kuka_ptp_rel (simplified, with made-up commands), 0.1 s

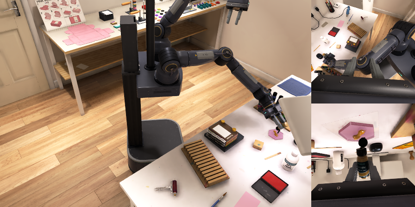R joints -6 96 -72 52 -24 24 105, 686 -502 835, 36 -81 -46, 91 41 -1, 27. L joints -36 43 6 45 19 98 97, 415 -143 1309, -32 -53 -78, -79 60 -8, 36. Torso joints 572. Base. Camera -129 -1423 1826, 7 76 -64, 100 -9 0

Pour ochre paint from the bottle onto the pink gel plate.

R: PTP_REL {A1 0.42, A2 -0.89, A3 2.10, A4 -0.06, A5 -4.05, A6 0.59, A7 2.17}
R: GRIP(24.7)
L: PTP_REL {A1 0.03, A2 -0.06, A3 0.00, A4 0.22, A5 0.00, A6 -0.15, A7 -0.08}
